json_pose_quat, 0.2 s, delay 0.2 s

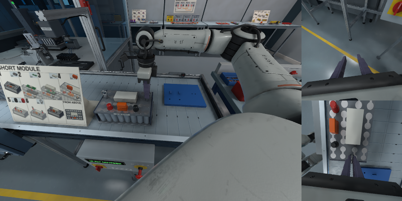R 462 -263 980, 0 0 -100, 71 -70 0, 9. L 233 359 585, 64 0 -77, 0 -100 0, 44. Base. Head -36 45. Camera 136 -48 1330, 57 -42 -71, -59 -81 0
{"right": {"position": [0.462, -0.263, 0.980], "rotation": [0.000, 0.923, 0.384, 0.000], "gripper": 0.009}, "left": {"position": [0.233, 0.359, 0.585], "rotation": [0.000, 0.940, 0.000, 0.342], "gripper": 0.044}, "base": [0.000, 0.000, 0.000], "head": [-0.630, 0.785]}

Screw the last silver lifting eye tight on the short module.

{"right": {"position": [0.463, -0.263, 0.980], "rotation": [0.000, 0.925, 0.380, 0.000], "gripper": 0.031}, "left": {"position": [0.234, 0.359, 0.585]}}
